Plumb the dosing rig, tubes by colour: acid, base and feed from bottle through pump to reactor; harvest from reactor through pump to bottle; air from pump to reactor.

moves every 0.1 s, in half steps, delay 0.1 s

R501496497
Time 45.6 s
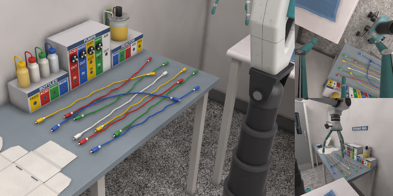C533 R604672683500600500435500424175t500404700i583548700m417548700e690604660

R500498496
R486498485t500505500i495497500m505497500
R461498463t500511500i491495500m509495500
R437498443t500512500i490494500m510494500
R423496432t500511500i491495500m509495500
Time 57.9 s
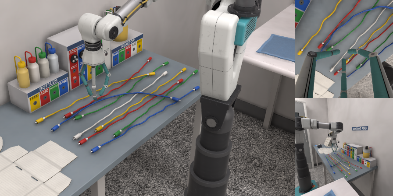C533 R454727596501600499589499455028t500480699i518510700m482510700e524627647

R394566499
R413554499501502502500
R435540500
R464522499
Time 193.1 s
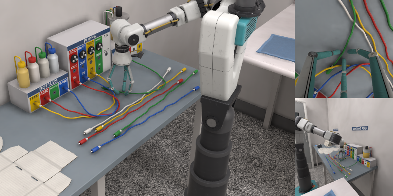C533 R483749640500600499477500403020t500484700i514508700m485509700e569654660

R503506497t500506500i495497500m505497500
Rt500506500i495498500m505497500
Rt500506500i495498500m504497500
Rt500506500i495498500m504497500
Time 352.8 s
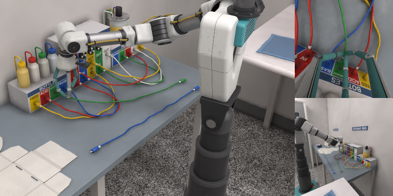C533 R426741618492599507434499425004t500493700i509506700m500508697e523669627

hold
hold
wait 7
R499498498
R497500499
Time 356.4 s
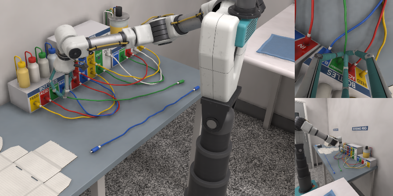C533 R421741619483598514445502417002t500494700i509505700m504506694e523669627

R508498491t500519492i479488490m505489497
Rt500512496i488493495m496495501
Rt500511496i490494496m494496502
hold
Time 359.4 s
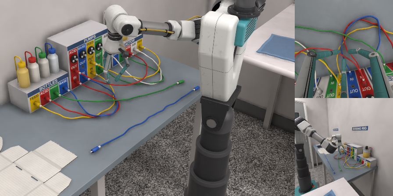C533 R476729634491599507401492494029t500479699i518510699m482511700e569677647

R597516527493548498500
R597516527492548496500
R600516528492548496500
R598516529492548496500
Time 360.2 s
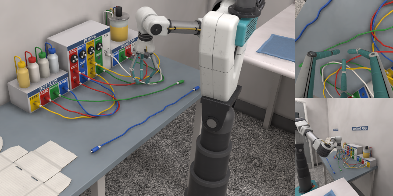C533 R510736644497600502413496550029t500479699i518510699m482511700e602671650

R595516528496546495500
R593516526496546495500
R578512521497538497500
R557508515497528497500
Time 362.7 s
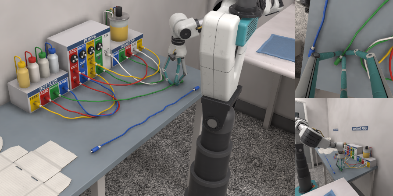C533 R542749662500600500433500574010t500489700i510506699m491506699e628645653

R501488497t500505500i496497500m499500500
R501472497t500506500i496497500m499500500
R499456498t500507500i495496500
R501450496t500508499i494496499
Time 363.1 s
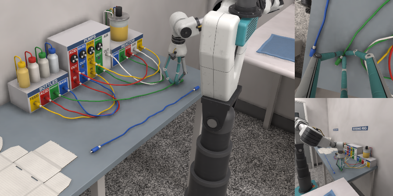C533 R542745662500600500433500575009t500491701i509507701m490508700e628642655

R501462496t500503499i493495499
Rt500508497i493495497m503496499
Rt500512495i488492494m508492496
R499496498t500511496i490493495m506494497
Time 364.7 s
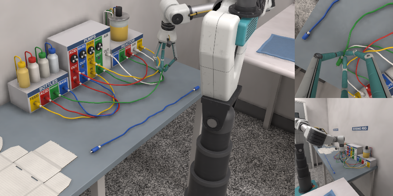C533 R524729663495600505406493534006t500493701i508506701m493508699e620646657

R435468500508452504500m508491497
R435476500509452503500m508491496
R434480498509452503500t500513495i487491494
R434484498509452503500i486491494m508491496
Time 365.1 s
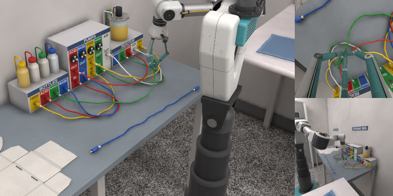C533 R513725664491599507401491506006t500493700i508506700m493508699e612654657

R432484499509452503500m509491496
R432486499511452503500
R432486499511452503500m509490496
R434488498511452503500t500513495i485490494
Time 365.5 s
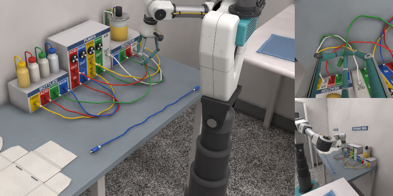C533 R501723664488599510403490478004t500493700i508506700m497509698e603660657

R434486498513452502500m506490496
R434486498513454502500t500510497i490493496m501492498
R432486499513454502500t500509497i491494496m500493499
R432488499513454500500
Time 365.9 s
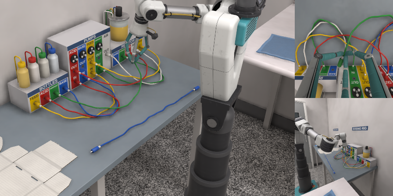C533 R491722665484598513411491456004t500493700i508506701m497509698e594663657

R434494498513452500500
R435502500515452499500
R439518499515452499500
R443534500515454499500
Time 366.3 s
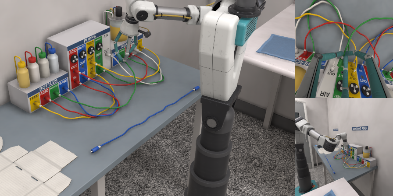C533 R479723665481597515429497430005t500493700i508506701m497509698e585665656

R447544507513462500500
R451546512511470501500
R459536516506482500500
R469522514
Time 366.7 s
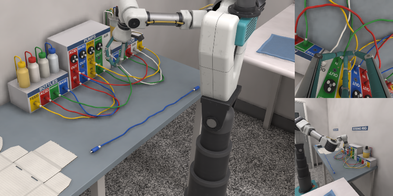C533 R471730668478596517441501419005t500493700i508506701m497509698e579667655

R480510511
hold
hold
hold
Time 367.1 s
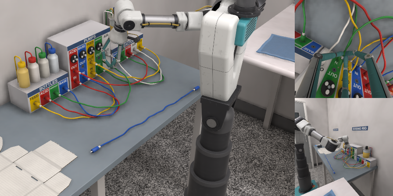C533 R469731669478596517441501419005t500493700i508506701m497509698e576668654

hold
R494500502499508503500
R488502508497516503500
R482504514497516503500
R478500516
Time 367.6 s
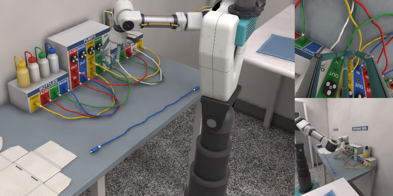C533 R467732671478596517436499423005t500493700i508506701m497509698e574669653

R479498513
R483496512
R487494506
R490490503502496499500
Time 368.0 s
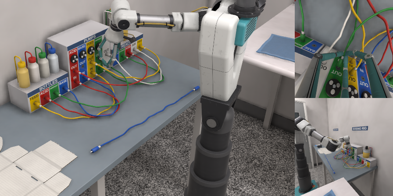C533 R464732673478596517435499424005t500493700i508506701m497509698e571669653

R493482498503492501500t500510497i490493496m500493498
R494476496504488499500t500511496i489492495m502492498
R494470496504484499500t500512496i487491495m503491498
R494470494506482498500t500513495i486491494m504491497
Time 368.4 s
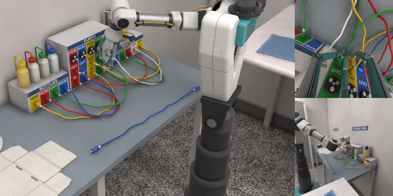C533 R464730672479596517440500420004t500492701i508506700m498508698e571668653

R494476496504486499500t500515495i484490493m506490496
R495482497t500516494i483489492m507490495
hold
hold
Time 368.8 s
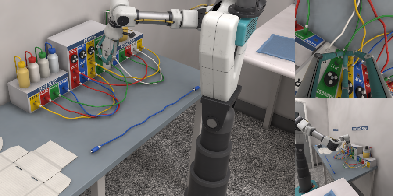C533 R464728671479596517444502417003t500493701i508506700m500506697e570667654

Ri483489493m505491497
hold
R494494502t500521492i477486490m511488494
R493494504t500522491i475485488m513487493
R491494505i475484488
R488492508m512487493
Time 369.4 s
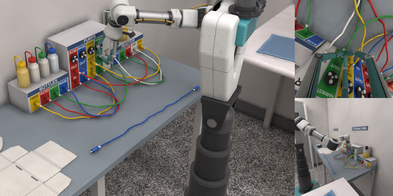C533 R464728672479596516444502417002t500493700i508506700m501506697e570667654

R486492509
R486492509
R485492507
hold
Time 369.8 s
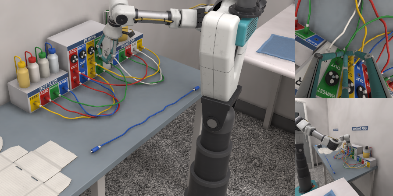C533 R463728672479597516444502417002t500493700i508505700m502506696e569667654

hold
hold
R485494507t500526489i470482485m515484491
R484494507t500536482i459475475m527478482
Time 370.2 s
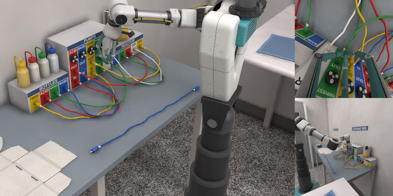C533 R463728672480597516444502417002t500493700i508505700m502506696e569667654

R482494510t500537481i457474473m528477480
Rm529477480
R487492506i457474473
hold
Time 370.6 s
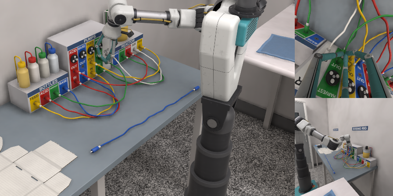C533 R463728673480597516444502417001t500494700i508505700m503505695e568667654

Rm527477482
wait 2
R494494500t500530486i465479480m519482488
R501496496t500524489i471482485m513485492
R506498494t500521492i476485489m509488495
R508498493t500516494i482489492m503491498
Rt500510497i489493496m497495501
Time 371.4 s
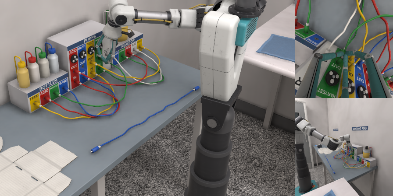C533 R463728672479596517444502417002t500493700i508505700m503505695e570667654

R504498494501498502500
Ri489493496m496496501
R503498495t500509497i492495497m495497502
hold
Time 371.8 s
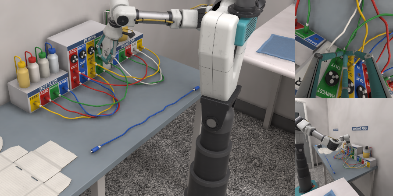C533 R463728672478596517445502417002t500492701i508505700m500505696e571667654

hold
Rt500507497i494495497m494498502
R501496497t500499498i500499498m489501503
Rt500491499i507503499m484504504
Rt500489499i510504500m483505504
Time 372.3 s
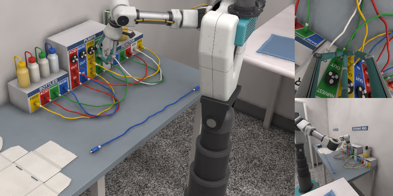C533 R463728672478596517445502416014t500486700i511507699m490508699e571667654

R503486497t500490499i511505500m485505502
R508476493500502500500t500496500i505503500m494502500
R521464487498510501500i501501500m498501500
R536458480496516499500m501500500
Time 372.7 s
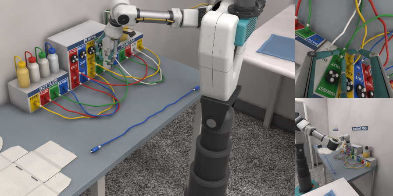C533 R464725671478596517444501417030t500479700i519511699m481511699e572666655

R552468472492526501500
R563482467489534499500
R572500464487540500500
R574514463487542500500
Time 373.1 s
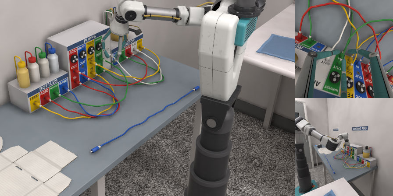C533 R476722666481597515428496430029t500480700i518510700m482511699e579666656

R577524464487544500500
R574528463487544500500
R574530463487544500500
R574530463487542500500
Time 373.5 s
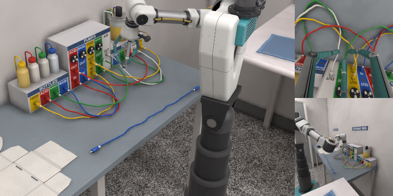C533 R488727660484598513413492451029t500480700i518510700m482511699e589667655

R572530464489542497500
R569526465489540497500
R556522471493532498500
R541516478496524499500
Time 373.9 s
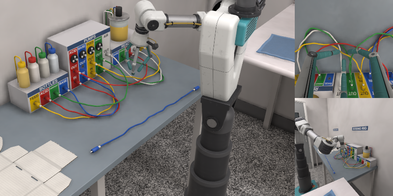C533 R498731656487599510405490469029t500480700i518510700m482511699e599667654

R525508486497514499500
hold
hold
hold
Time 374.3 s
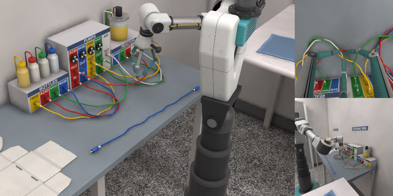C533 R501733654488599510404491475029t500480700i518510700m482511699e601667654

hold
R501498497
R501500497e506494498
Re505488496
Re506480494
Re506474492
Re505468490
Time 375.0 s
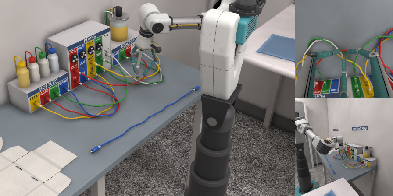C533 R501733654488599510404491475029t500480700i518510700m482511699e601664653

Re504466488
Re504466488
Re504468488
R499498498e503472491
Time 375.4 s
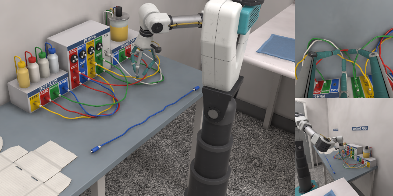C533 R501733654488599510404491475029t500480700i518510700m482511699e601659651

R499496498e504476492
Re503482497
hold
hold
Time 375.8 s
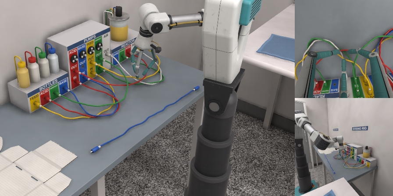C533 R501733654488599510404491475029t500480700i518510700m482511699e601656649

R501496497
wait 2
R510498492498506501500
R523500486496514499500
R545502477496524499500
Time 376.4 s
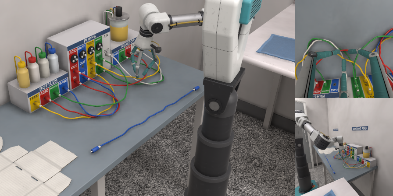C533 R502733653488599509403490478029t500480700i518510700m482511699e602656649

R562504469493534498500
R574506463493542498500
R580506461491546497500
R582508461491548497500
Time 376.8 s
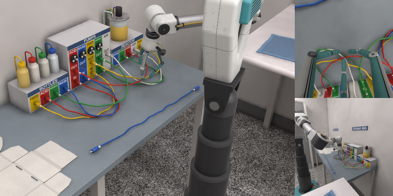C533 R513734648491599507400491500029t500480700i518510700m482511699e611654648

R584508460491548497500
R583508458492548496500
R581508459492546496500
R581508459492546494500
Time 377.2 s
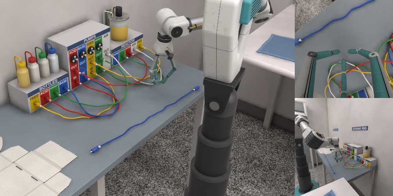C533 R526736643494600505403493524029t500480700i518510700m482511699e621649647

R582508461492546494500e559468487
R579508459494546494500e558470485
R578508462494544494500
R565506466496538495500
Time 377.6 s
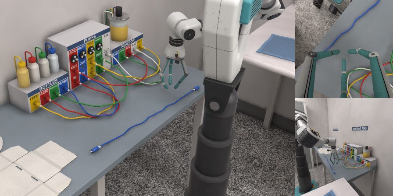C533 R539738636498600502413497549029t500480700i518510700m482511699e631645645

R547504476497528497500
R526502483499516498500
R512500492
hold
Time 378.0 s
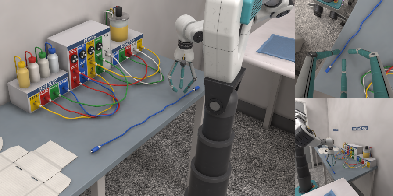C533 R547739632499600500421499562029t500480700i518510700m482511699e635643643

hold
hold
R509502508
R518506522
R535514543
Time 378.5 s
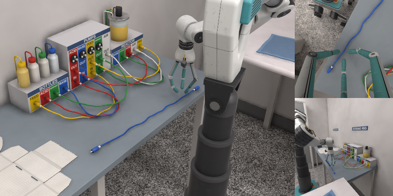C533 R548739634500600500421500562029t500480700i518510700m482511699e635641644

R547520560
R553526567499500498500
R553530565
R539532548
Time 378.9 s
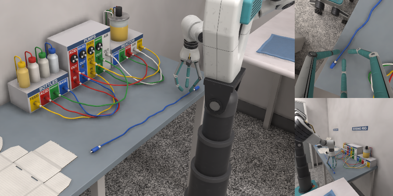C533 R557744644500600500422500562029t500480700i518510700m482511699e639632646

R527532531500500500500
R513526515
R508520504t500503500i497498500m502499500
R502512499t500506500i495497500m504498500
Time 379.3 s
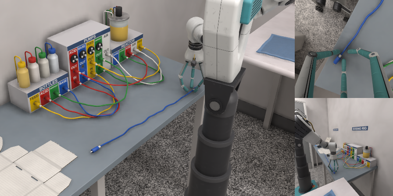C533 R560748648500600499422501562028t500480700i518510700m482511699e640631645

R499506498m504498500
Rt500506500i495498500m504498500
R501504497t500505500i496498500m504498500
Rt500505500i496498500m504498500
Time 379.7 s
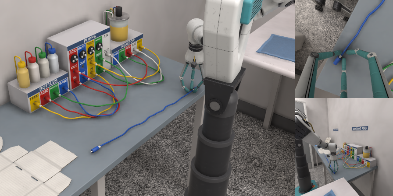C533 R560749648500600500422500562015t500487700i512507699m487508699e640632645

Rt500505500i496497500m504498500
Rt500506500i496497500m504497500
R499502498t500506500i496497500m504497500
R499490498t500507500i495497500m500499500
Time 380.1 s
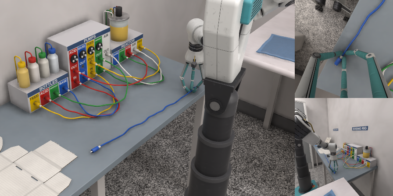C533 R560749648500600500422501562009t500490700i510506700m491506700e640632645

R499474498t500508499i494496499
R499458498t500503499i494495499
R499450498t500506498i496496498m502497499
R499462496t500510496i491494496m507494497
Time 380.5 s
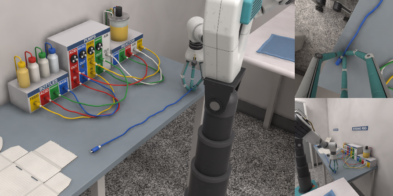C533 R560745648500600500422500562009t500491701i509506701m490508700e640627646

R499478498t500512496i489493495m508493497
Rt500510496i491494496m507493497
hold
Ri491494496
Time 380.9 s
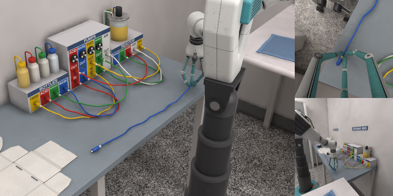C533 R560741649500600500422500562007t500492701i509506700m492508700e641626646

Rt500510497i490494496
R496494499500498500500m507493497
R487488504500492500500i490493496
R473478513501482502500t500511496i489493496m507492497
